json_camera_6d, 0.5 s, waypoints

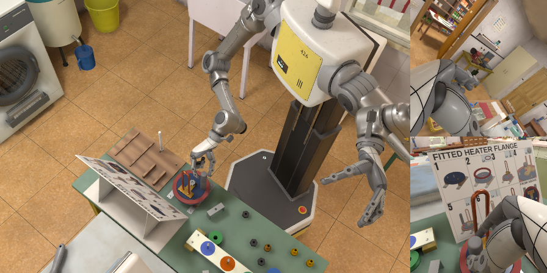R -7 150 1588, 8 94 34, -98 13 -12, 17, tips 15 27 134, 17 75 135, 6 47 80, -11 43 71. L 324 146 930, -81 57 -14, -57 -72 40, 104, tips 9 10 133, 25 -112 135, 6 -113 135, -11 -113 131. Base. Camera 2363, 3 -55 -83
{"right": {"position": [-0.007, 0.150, 1.588], "rotation": [0.157, 0.323, -0.933, -0.984, 0.131, -0.121], "gripper": 0.017, "thumb": [0.015, 0.027, 0.134], "index": [0.017, 0.075, 0.135], "middle": [0.006, 0.047, 0.080], "ring": [-0.011, 0.043, 0.071]}, "left": {"position": [0.324, 0.146, 0.930], "rotation": [-0.126, -0.408, -0.904, -0.569, -0.717, 0.403], "gripper": 0.104, "thumb": [0.009, 0.010, 0.133], "index": [0.025, -0.112, 0.135], "middle": [0.006, -0.113, 0.135], "ring": [-0.011, -0.113, 0.131]}, "base": [0.000, 0.000, 0.000]}

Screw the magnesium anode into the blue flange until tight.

{"right": {"position": [-0.006, 0.149, 1.588], "rotation": [0.156, 0.323, -0.933, -0.984, 0.130, -0.120], "gripper": 0.010, "thumb": [0.015, 0.031, 0.134], "index": [0.017, 0.066, 0.136], "middle": [0.006, 0.047, 0.080], "ring": [-0.011, 0.043, 0.072]}, "left": {"position": [0.323, 0.146, 0.930], "rotation": [-0.126, -0.409, -0.904, -0.569, -0.716, 0.404], "gripper": 0.104, "thumb": [0.009, 0.010, 0.133], "index": [0.025, -0.112, 0.135], "middle": [0.006, -0.113, 0.135], "ring": [-0.011, -0.113, 0.131]}, "base": [0.000, 0.000, 0.000]}
